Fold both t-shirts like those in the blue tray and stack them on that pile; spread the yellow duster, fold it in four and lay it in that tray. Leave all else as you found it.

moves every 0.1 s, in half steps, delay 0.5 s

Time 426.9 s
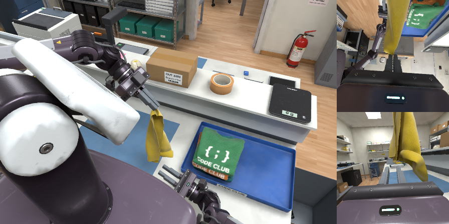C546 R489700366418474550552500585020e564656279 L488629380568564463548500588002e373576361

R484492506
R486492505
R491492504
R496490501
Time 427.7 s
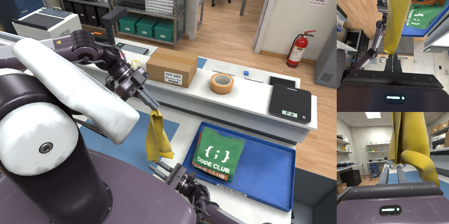C546 R479698373418474550552500585023e559658284 L488629380568564463548500588002e373576361

R501490496
hold
hold
R500498498
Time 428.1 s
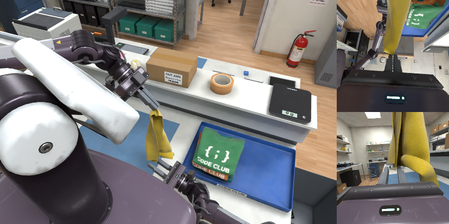C546 R478696373418474550552500585023e560657284 L488629380568564463548500588002e373576361

hold
hold
R501498496500500500497
hold
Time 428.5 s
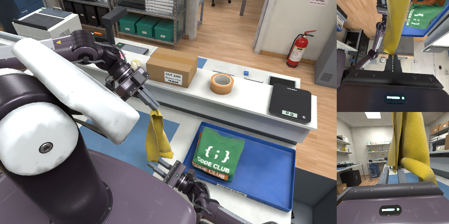C546 R478694373418474550552500585023e561656284 L488629380568564463548500588002e373576361

hold
R500498498500500500496
R500498498500500500508
R500498498500500500503
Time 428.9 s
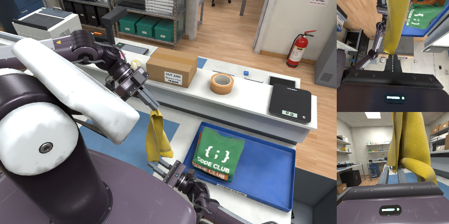C546 R478694373418474550552500585023e561656284 L488629380568564463548500588002e373576361

hold
hold
hold
hold
hold
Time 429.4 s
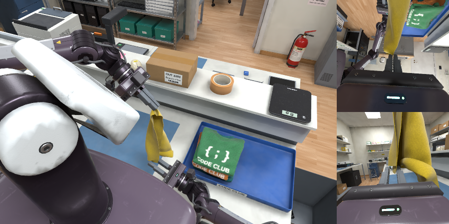C546 R478694373418474550552500585019e561656284 L488629380568564463548500588002e373576361

hold
hold
hold
R503498497500500500490
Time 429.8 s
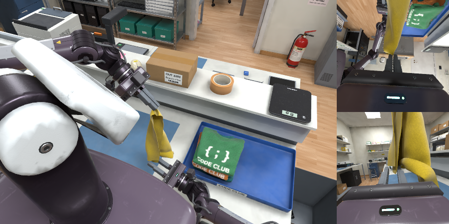C546 R478694373418474550552500585022e561656284 L488629380568564463548500588002e373576361

R502498499500500500490
R502498500502500500490
R502498500
R502498499500500500500
R502498499500500500494
R502498499
hold
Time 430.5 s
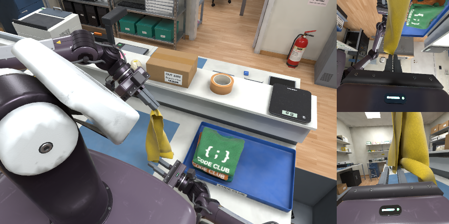C546 R479694373418474550552500585022e561656284 L487629380568564463548500588002e373576361

R500498498500500500495
hold
hold
hold
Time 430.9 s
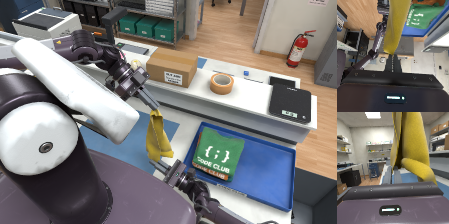C546 R479694374418474550552500585003e561656284 L487629380568564463548500588002e373576361

hold
hold
hold
hold
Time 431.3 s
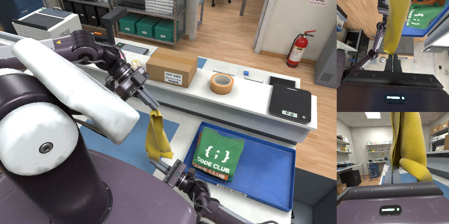C546 R479694374418474550552500585002e561656284 L488629380568564463548500588002e373576361

hold
hold
hold
hold
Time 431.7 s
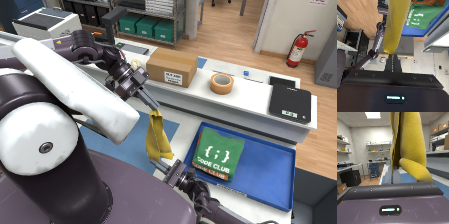C546 R479694374418474550552500585002e561656284 L488629380568564463548500588002e373576361

R503498497
hold
hold
hold
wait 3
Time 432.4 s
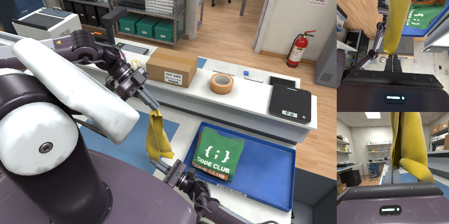C546 R479694374418474550552500585002e561656284 L487629380568564463548500588002e373576361

hold
hold
R508496494497500495500e513486505
R517494490494500490500e530474504
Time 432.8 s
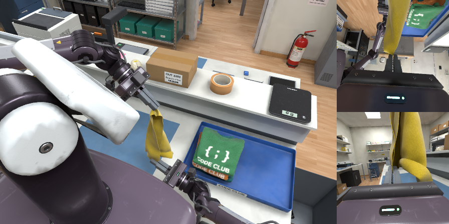C546 R479694374418474550552500585002e561656284 L488629380568564463548500588002e373576361

R526492486493500488500e542468496
R529490483491500487500
R531490483491500485500
R533490484492498483500
R531490483490498483500
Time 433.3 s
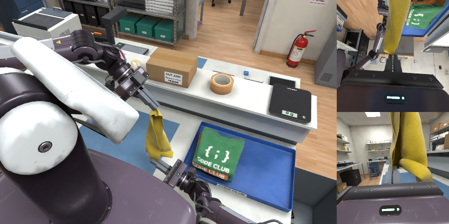C546 R480694374417477551552500585002e563655284 L487629380568564463548500588002e373576361

R529490485489500485500
R522492487493500488500
R518494488496498491500
R510496492497500495500
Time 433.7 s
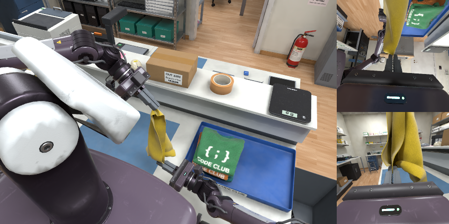C546 R487692371415489552552500585002e573647282 L488629380568564463548500588002e373576361

hold
hold
hold
hold
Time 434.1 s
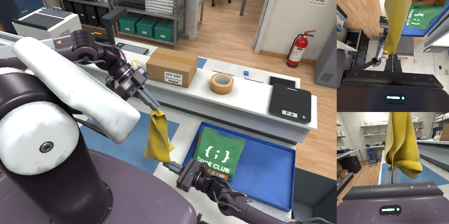C546 R492691368415502552552500585002e581638280 L488629380568564463548500588002e373576361

R498498500
hold
hold
hold
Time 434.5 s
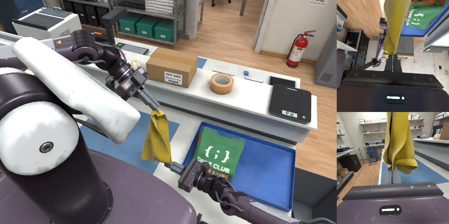C546 R493691368415504552552500585002e582636279 L488629380568564463548500588002e373576361

hold
hold
hold
hold
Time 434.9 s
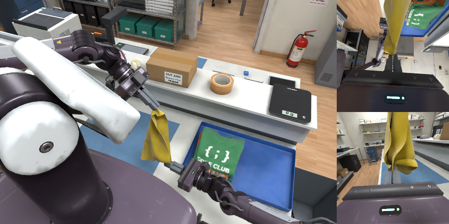C546 R493690368415504552552500585002e582637279 L488629380568564463548500588002e373576361

hold
hold
hold
hold
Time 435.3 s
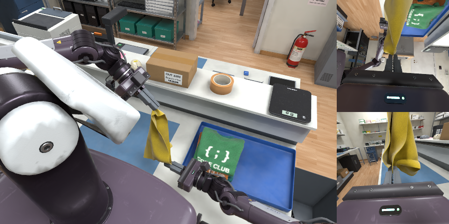C546 R493690368415504552552500585002e582637279 L488629380568564463548500588002e373576361

hold
hold
hold
hold
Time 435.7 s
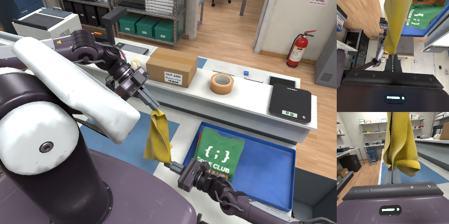C546 R493690368415504552552500585002e582637279 L488629380568564463548500588002e373576361

hold
hold
hold
hold
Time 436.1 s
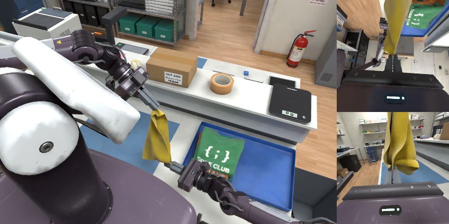C546 R493690368415504552552500585002e582637279 L488629380568564463548500588002e373576361

hold
hold
hold
hold
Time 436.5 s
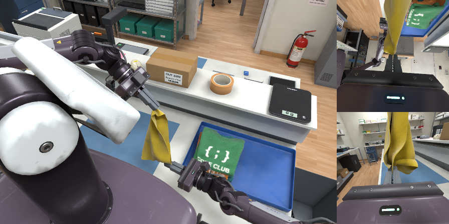C546 R493690368415504552552500585002e582637279 L488629380568564463548500588002e373576361

hold
hold
hold
hold
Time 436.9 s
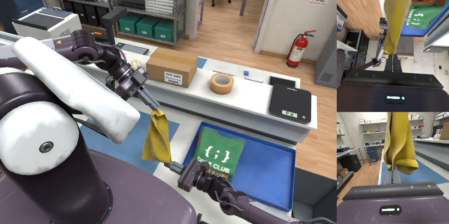C546 R493690368415504552552500585002e582637279 L488629380568564463548500588002e373576361

hold
hold
hold
hold
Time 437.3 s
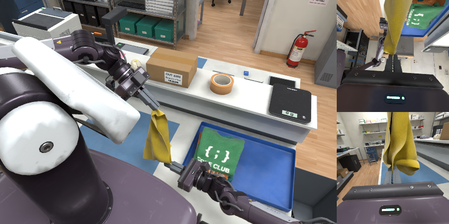C546 R493690368415504552552500585002e582637279 L488629380568564463548500588002e373576361

hold
hold
R509494498497498495500 L486500498
R517488498493498488500 L469500498
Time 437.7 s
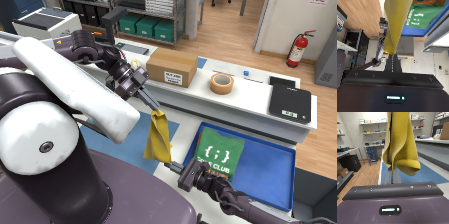C546 R493690368415504552552500585002e582637279 L488629380568564463548500588002e373576361

R521484497490498483500 L457502499
R524482496487498478500 L450504502500498500500
R526476496486496476500e526442505 L445504504
R526472496486496476500e524440504 L445504506500498500500
R522470495486496476500 L449508507500496500500
R516468494486496474500 L451510506502496500500e480528482
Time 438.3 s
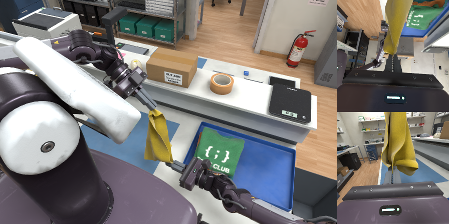C546 R495689368415508551552500586002e584633279 L485629380568564463547500588002e371577360

R512464493484496473500 L450514508501496502500e483530487
R509458490484496473500 L451518514501494504500
R509454490485496471500 L454522517
R507452489485496471500 L457524514501496504500
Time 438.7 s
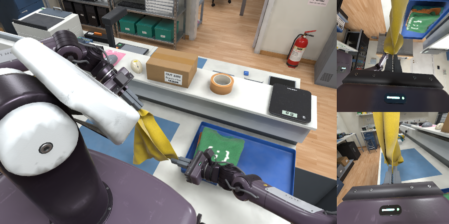C546 R500685368417528548550500587002e590621278 L473630381568564465546500589002e364581354

R506450493484496473500 L464526513501496504500
R503452495486496474500 L468526510503498505500
R501452496486496474500 L473528510503500505500
R499452496486496474500 L473530508503500505500
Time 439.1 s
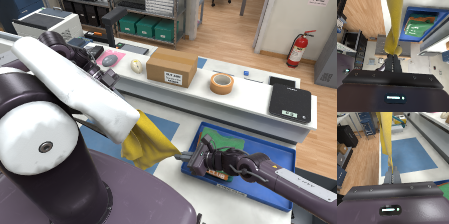C546 R503678367422547542548500588002e593610278 L463633383569564467543500590002e359587350

R499450498488498474500e475444549 L476532506503500505500
R497454497488498476500e476442545 L480530507501500504500
R496462499490498481500 L484524504501500504500
R496472499493496486500 L489518501
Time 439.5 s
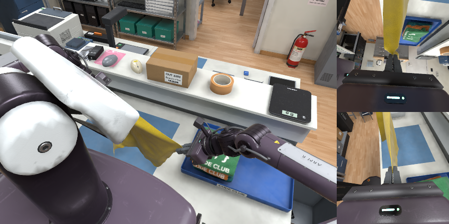C546 R505668366433566534546500589002e593599283 L454639387568566470540500592002e357590348

R500484498496498491500 L496508499501498502500
hold
R503498495
hold
